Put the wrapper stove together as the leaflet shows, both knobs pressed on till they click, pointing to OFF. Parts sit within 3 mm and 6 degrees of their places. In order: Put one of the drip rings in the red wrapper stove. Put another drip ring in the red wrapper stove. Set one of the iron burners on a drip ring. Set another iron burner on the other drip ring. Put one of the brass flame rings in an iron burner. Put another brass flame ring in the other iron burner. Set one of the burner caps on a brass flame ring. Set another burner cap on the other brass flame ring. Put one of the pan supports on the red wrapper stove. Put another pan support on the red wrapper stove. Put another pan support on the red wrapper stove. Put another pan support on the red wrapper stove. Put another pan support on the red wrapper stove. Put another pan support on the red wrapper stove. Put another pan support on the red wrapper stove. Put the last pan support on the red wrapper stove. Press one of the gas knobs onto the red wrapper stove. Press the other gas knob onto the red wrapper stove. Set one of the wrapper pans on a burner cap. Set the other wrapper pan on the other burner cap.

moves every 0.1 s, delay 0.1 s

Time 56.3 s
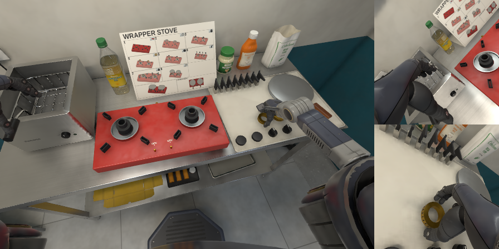C557 R588662364500600500513500599066t515507625i524588626m506588625r490540566l479539559e611598264 L393588318500600500493500400096t515512623i521394624m504394625r487393622l472396602e375581230 E493557

Rt500503500i500496500m500496500r500500501
Rt500504500m500495500
Ri500495500m500495500l500500499
Rt500504500i500495500m500495500
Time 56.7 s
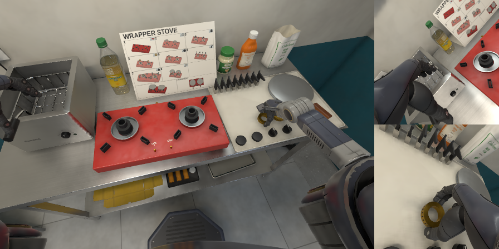C557 R588661364500600500513500599059t515510625i524584625m506584625r490540566l479539560e611598264 L393588318500600500493500400096t515512623i521394624m504394625r487393622l472396602e375581230 E493557

Rt500504500i500495500m500495500
Ri500495500m500495500
Rt500504500i500495500m500498500
Rt500499500i500499500m500501500
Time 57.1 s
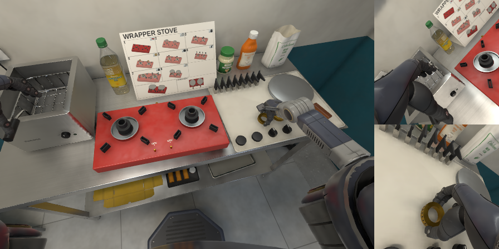C557 R588661364500600500513500599051t515512625i524579626m506579625r490540566l478539559e611598264 L393588318500600500493500400096t515512623i521394624m504394625r487393622l472396602e375581230 E493557

Rt500507499i500498499m500497499r500500499
Rt501514498i499494499m500493498r500500497l501500498
Rt501520497i499491499m500490498
Rr500500497l501501497
R500498499t501519497i499489499m500489498r500500497
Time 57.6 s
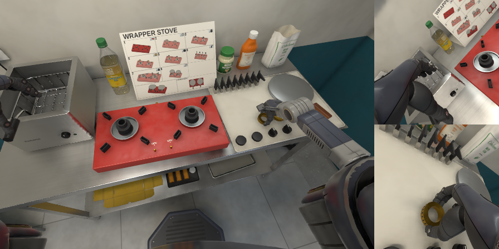C557 R588662364500600500513500599049t516514624i524578625m506578625r490540564l479539558e611598264 L393588318500600500493500400096t515512623i521394624m504394625r487393622l472396602e375581230 E493557

R500490499m500490498r500500497l501500498
R500481499r500500497l500500498
R500479499t501520497r500500497l500500498
R500481499e506489503
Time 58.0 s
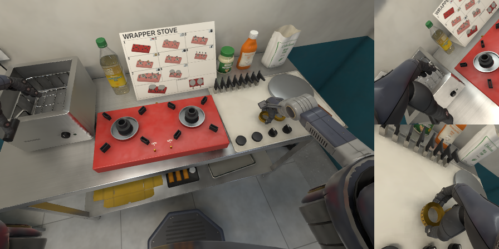C557 R588656364500600500513500599048t515514624i524578625m506577625r490540561l479540555e612596264 L393588318500600500493500400096t515512623i521394624m504394625r487393622l472396602e375581230 E493557

R500488499r500501497l500501498
hold
hold
Rr499501499l500501498
R499499499
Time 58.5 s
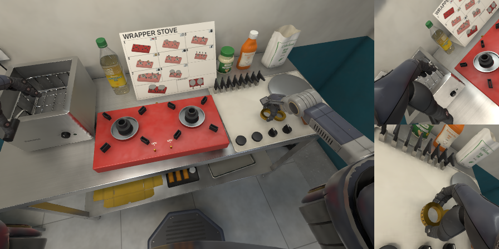C557 R588653364500600500513500599048t515514624i524577625m506577625r490541557l479541552e614593265 L393588318500600500493500400096t515512623i521394624m504394625r487393622l472396602e375581230 E493557

R491496497500499500500
R480492496500498500500i499491499r500501499
R466488494500497500500
R455485493500496500500e496502513
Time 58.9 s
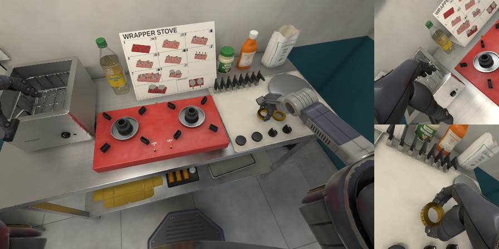C557 R583651363500600500512500599048t515514624i524578626m506577625r490542557l478542551e613594265 L393588318500600500493500400096t515512623i521394624m504394625r487393622l472396602e375581230 E493557

R447483492500495500500e494501519
R443481491500494500500e492501524
R441481490500494500500e489502529
R442481490499494500500e485502533
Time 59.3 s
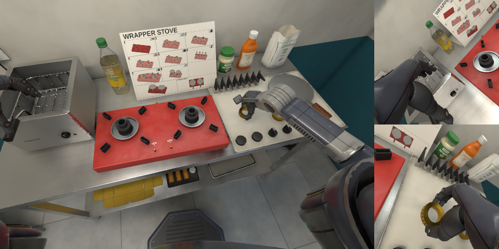C557 R558643360500600500503500600048t515514624i523578626m506578625r490542556l478542551e611595273 L393588318500600500493500400096t515512623i521394624m504394625r487393622l472396602e375581230 E493557

R442481491499494500500e481500536
R442481491500494500500e478498538
R442481490500494500500e474497540
R442482491500494500500e469497540
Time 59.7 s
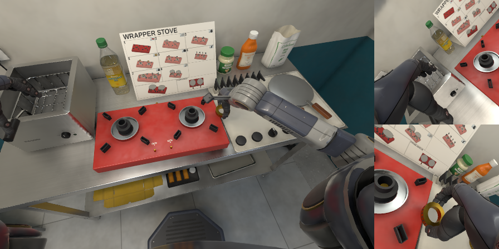C557 R531635356500600500494500600048t515514624i523578626m506578625r490542556l478542551e603595288 L393589318500600500493500400096t515512623i521394624m504394625r487393622l472396602e375581230 E493557

R441486491500494501500e464496539
R440491490500494501500e460496536
R440495490500494500500e455497533
R440497490500494500500e452497528
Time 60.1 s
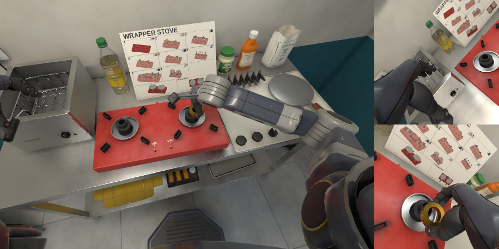C557 R508630352500600499486501599048t515514624i523578626m506578625r490542556l478542551e587593305 L393588318500600500493500400096t515512623i521394624m504394625r487393622l472396602e375581230 E493557

R440499490500494500500e451495524
R439499490500494501500e449493520
R439498490500493501500e448493515
R440498490501493500500e447493510
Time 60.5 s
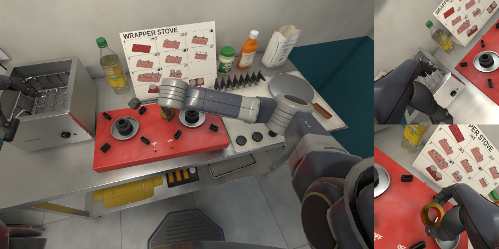C557 R477630348500600499476501597048t515514624i523578626m506578625r490542556l478542551e565591316 L393588318500600500493500400096t515512623i521394624m504394625r487393622l472396602e376581230 E493557

R440499490501494501500e447491506
R441499490500494501500e448489502
R446500491500494501500e452490498
R453501492500495501500e458492495
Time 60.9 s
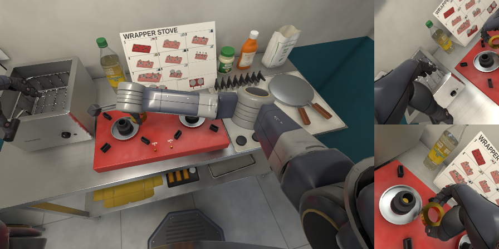C557 R451630344501600499467502594048t515514624i523578626m506578625r490542556l478542551e541587319 L393589318500600500493500400096t515512623i521394624m504394625r487393622l472396602e376581230 E493557

R467502494501496501500e469495494
R480503496e480497495
R491502498
hold
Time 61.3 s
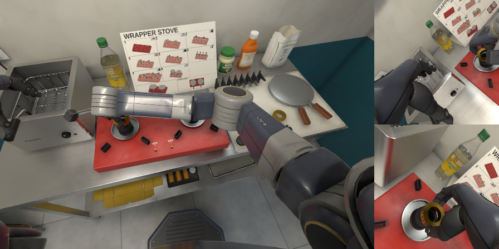C557 R437632342500600499462501593048t515514624i523578626m506578625r490542556l478542551e527584317 L393588318500600500493500400096t515512623i521394624m504394625r487393622l472396602e376581230 E493557

hold
hold
hold
hold
R502498498
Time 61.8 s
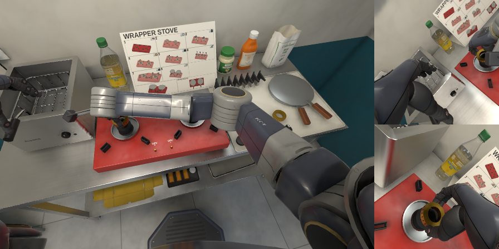C557 R436632342500600499462501593048t515514624i523578626m506578625r490542556l478542551e526584317 L393588318500600500492500400096t515512623i521394624m504394625r487393622l472396602e376581230 E493557

R503498499
R503499499
hold
hold
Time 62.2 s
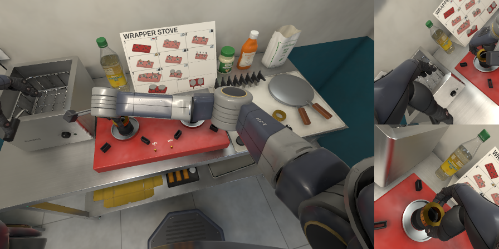C557 R437632341500600499462501593048t515514624i523578626m506578625r490542556l478542551e527585317 L393588318500600500493500400096t515512623i521394624m504394625r487393622l472396602e376581230 E493557

hold
R501506500500499500500
R501513500
R501516499
R501515499t501515498i500493499m499493498r500501500
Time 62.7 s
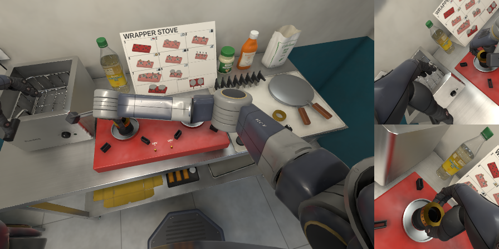C557 R437635342500600499462501592048t515514624i523578626m506578625r490542556l478542551e527586316 L393588318500600500493500400096t515512623i521394624m504394625r487393622l472396602e376581230 E493557

R501509499t500505500i500497500m500497500
R501502498501500500500t500499500i500501500m500501500r500499500
Rt500498500i500502500m500502500r500499500
Rt500497500i500504500m500504500
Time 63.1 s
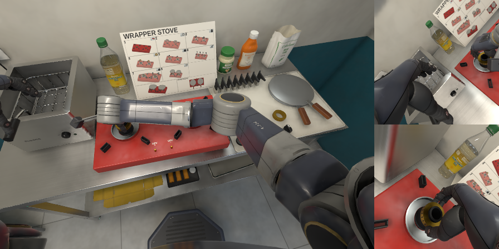C557 R437639342500600500462500592050t515513625i524578626m506578626r490543556l478542551e527588315 L393588318500600500493500400096t515512623i521394624m504394625r487393622l472396602e376581230 E493557

Rt500496500i500504500m500504500
Rt500494500i500508500m500508500r500500503l500499503
Ri500506500m500506500r500499504
Rt500498500r500499507l501498506
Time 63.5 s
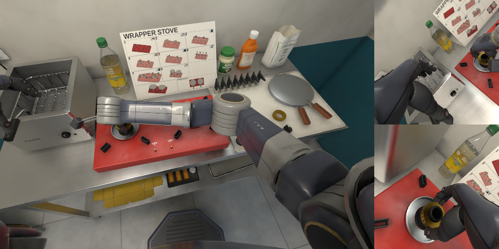C557 R437639342500600500462500592060t515508625i524584626m506583625r490542557l478541551e527588315 L393588318500600500493500400096t515512623i521394624m504394625r487393622l472396602e376581230 E493557

Rl500499503
Rr500499504
Rr500500502l500500502
Rr500500502
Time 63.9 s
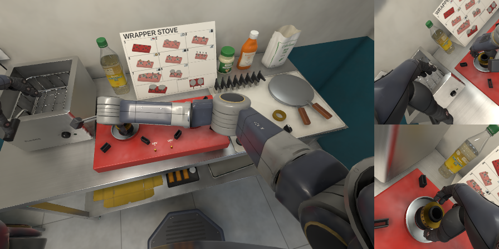C557 R437639342500600500462500592066t515506625i524587626m506587625r490541563l478539556e527588315 L393588318500600500493500400096t515512623i521394624m504394625r487393622l472396602e376581230 E493557

Rr500500502
Rl500500502
R502497499t500497500i500503500m500503500
R503489500l501500501
R506481500500501500500
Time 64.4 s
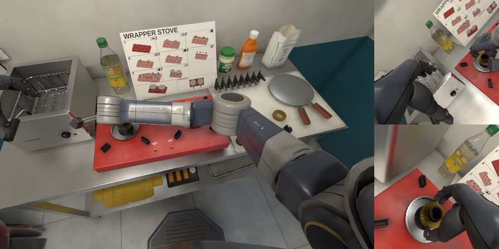C557 R437638342500600500462500592069t515505625i524589626m506589625r490540566l478539559e527588315 L393588318500600500493500400096t515512623i521394624m504394625r487393622l472396602e376581230 E493557

R518479502500502500500e513492508
R533481504500503500500e526496510
R547488506500505500500e539503508
R557497508499506500500e547509503
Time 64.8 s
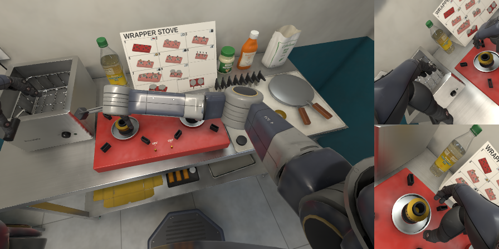C557 R445630343500600500464500593071t515504625i524590626m506590625r490540566l479539559e534586319 L393588318500600500493500400096t515512623i521394624m504394625r487393622l472396602e376581230 E493557

R562500509499506500500e551511499
R562501508500506500500e552510495
R561501508500506499500e551508491
R561501508500506499500e550507486
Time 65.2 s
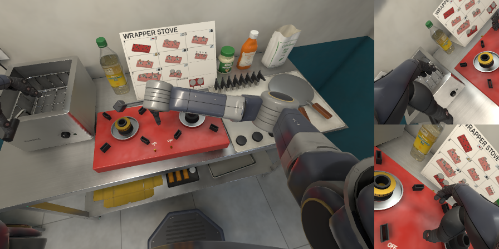C557 R473630348499600500474500597071t515504625i524590626m506590625r490540566l479539559e556590318 L393588318500600500492500400096t515512623i521394624m504394625r487393622l472396602e376581230 E493557

R562501508500506500500e550507482
R562501508500507500500e548505479
R562503509499507499500e545504475
R561506509499506499500e542505470
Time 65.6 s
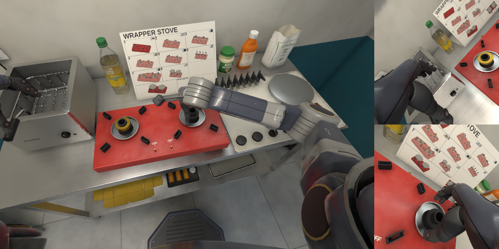C557 R501631352500600500484500599071t515504625i524590626m506590625r490540566l479539559e579593310 L393588318500600500493500400096t515512623i521394624m504394625r487393622l472396602e376581230 E493557

R560509509500506500500e540504467
R560511508500506500500e537503465
R560513508500506500500e532502463
R560513508500507500500e527501463
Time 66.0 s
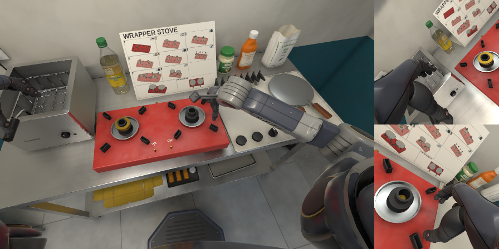C557 R524634356500600500492500600071t515504625i524590626m506590625r490540566l479539559e597595295 L393588318500600500493500400096t515512623i521394624m504394625r487393622l472396602e375581230 E493557

R561513509500507499500e523499466
R560513509500506499500e520498468
R560513508500506500500e516498470
R560513508500506500500e513497473
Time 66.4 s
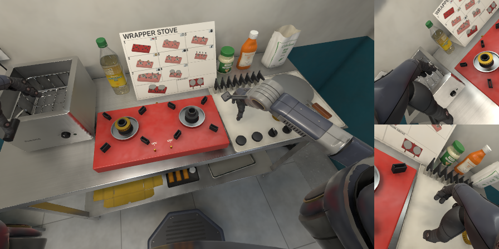C557 R554641360500600499503501600071t515504625i524590626m506590625r490540566l479539559e608595280 L393588318500600500493500400096t515512623i521394624m504394625r487393622l472396602e375581230 E493557

R559513508500506500500e510496478
R559513508500506500500e508496482
R559513509501507500500e507495486
R559512509501507500500
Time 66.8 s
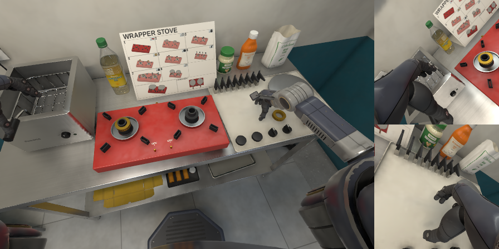C557 R577647364500600499511501599071t515504625i524590626m506590625r490540566l479539559e613594269 L393588318500600500493500400096t515512623i521394624m504394625r487393622l472396602e375581230 E493557

R553513507500505500500
R546513506500504500500
R533511504500504499500
R521508502e500499502
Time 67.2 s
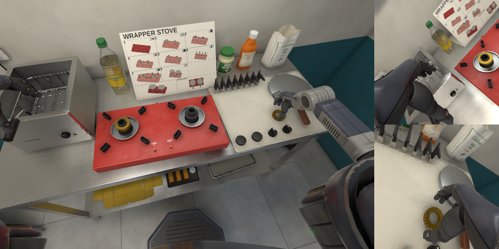C557 R603654368499600499521501598071t515504625i524590626m506590625r490540566l479539559e614592266 L393588318500600500493500400096t515512623i521394624m504394625r487393622l472396602e375581230 E493557

R509505501501501500500e501498502
R502501499e500500501
hold
hold
